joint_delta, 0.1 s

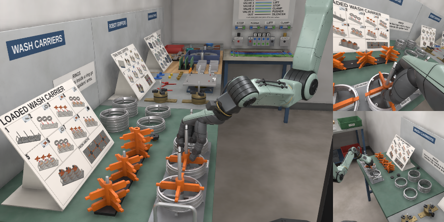R joints -50 11 93 -38 -88 98, 529 333 87, 24 25 -94, 71 -70 0, 20, tips 19 29 149, 20 83 150, 8 53 82, -13 48 75. Torso joints 777. Base. Camera 449 1183 543, 16 -92 -35, -99 -16 -2

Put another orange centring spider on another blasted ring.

R500505531500472478507t500495500i500505500m499500504r500500503 B500500500
